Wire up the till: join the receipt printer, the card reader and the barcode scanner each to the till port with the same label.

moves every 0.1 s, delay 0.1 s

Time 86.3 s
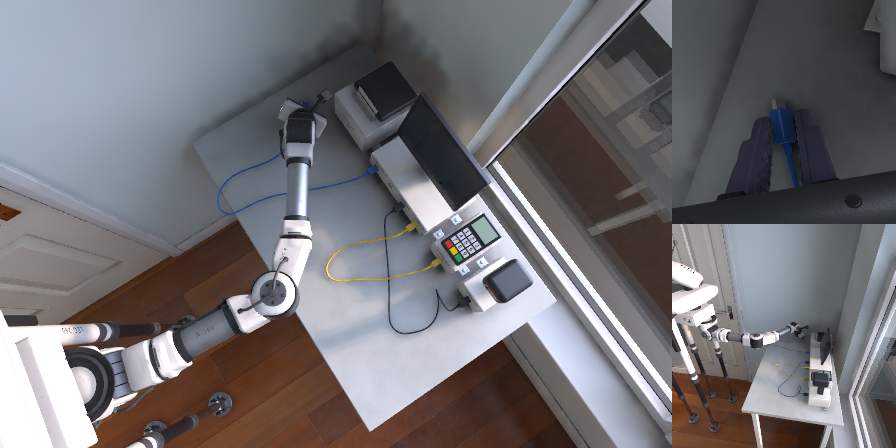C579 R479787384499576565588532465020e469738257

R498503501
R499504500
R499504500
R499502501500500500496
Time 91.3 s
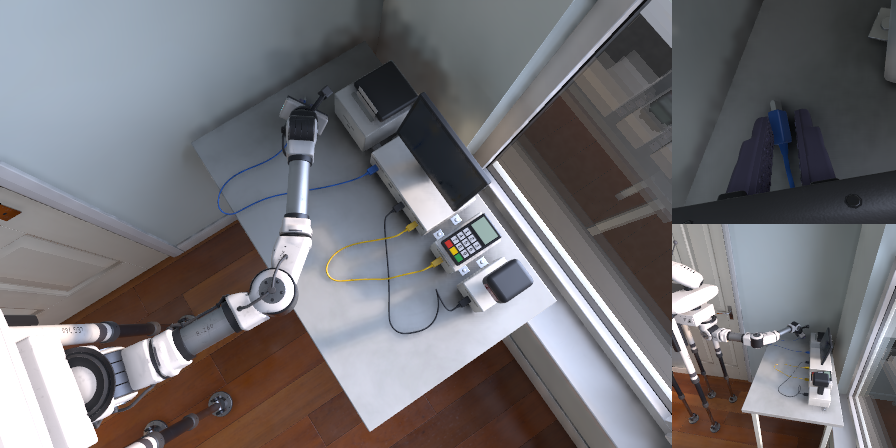C579 R480786385497576565589531467019e469739258

hold
hold
R498503500
R496502501
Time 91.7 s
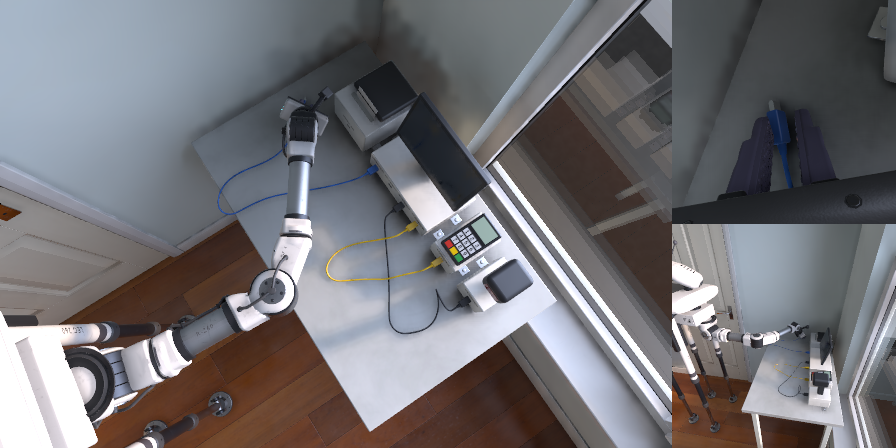C579 R480787385497575566589531467019e469739258

R495502502
R495502502
R496503501
R496503501
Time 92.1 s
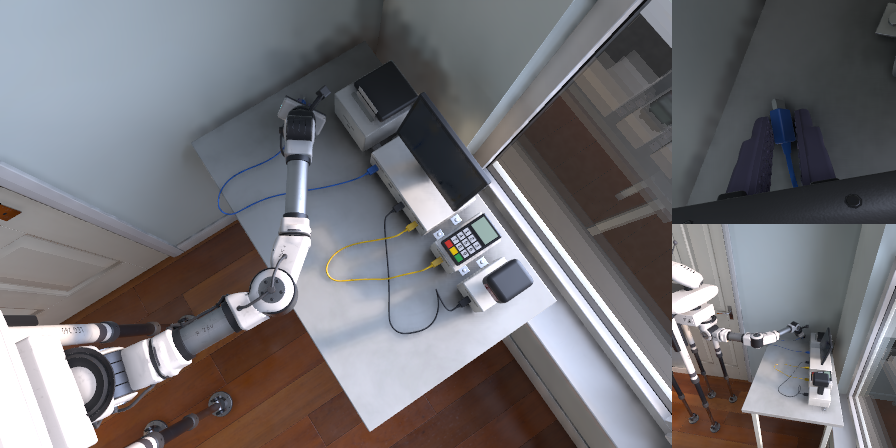C579 R479787386497576565589531467019e469739259

R497503501
R498502501
R499502501
R499502500500500500497
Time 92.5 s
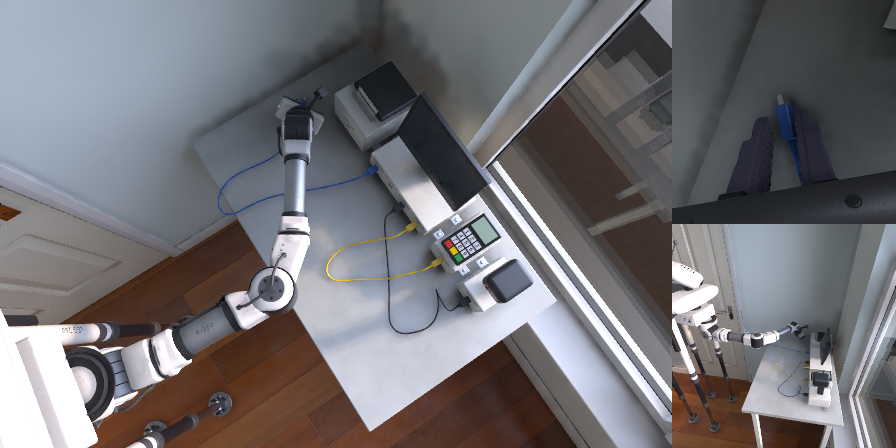C579 R477788386497576565589531467019e468739259

hold
R500501500500500499500
R500502501497500492500
R499503501494500484500
